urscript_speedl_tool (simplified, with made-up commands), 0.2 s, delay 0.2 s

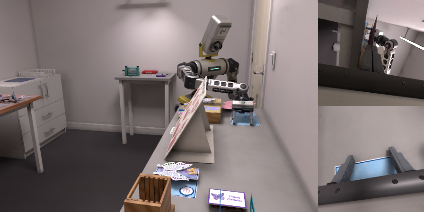R 432 472 1301, -15 70 -70, -98 0 21, 75. L 560 464 1690, -8 0 -100, 0 -100 0, 0. Base. Camera 488, -1 28 96, 100 2 0

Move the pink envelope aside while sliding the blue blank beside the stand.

right: speedl(in_tool([-0.064, 0.000, -0.071, 0.00, 0.00, 0.00]), a=5)
right: rq_move(81)
left: speedl(in_tool([0.000, 0.000, 0.000, 0.00, 0.00, 0.00]), a=5)
left: rq_move(255)
set_base([0.000, 0.000, 0.00])
